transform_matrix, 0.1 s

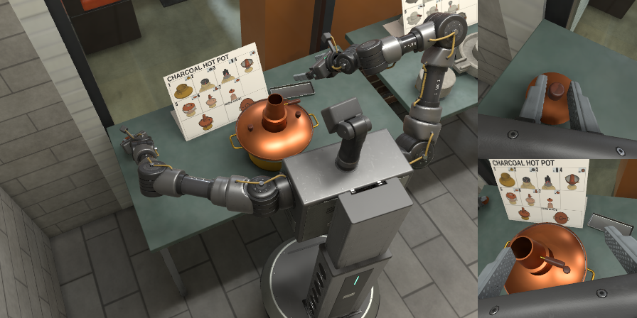R 450 -41 459, 65 37 -66, 50 -87 0, 110. L 703 648 31, 75 29 -60, 36 -93 0, 26. Base. Camera -587 492 1623, 54 -14 -83, -31 -95 -4
right matrix: 0.575 0.496 0.651 0.450 0.328 -0.868 0.372 -0.041 0.750 -0.001 -0.662 0.459; gripper: 0.110
left matrix: 0.558 0.359 0.748 0.703 0.215 -0.933 0.287 0.648 0.802 0.001 -0.598 0.031; gripper: 0.026
base: 0.000 0.000 0.000

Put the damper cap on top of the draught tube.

left matrix: 0.558 0.359 0.748 0.703 0.214 -0.933 0.288 0.648 0.802 0.000 -0.598 0.031; gripper: 0.000
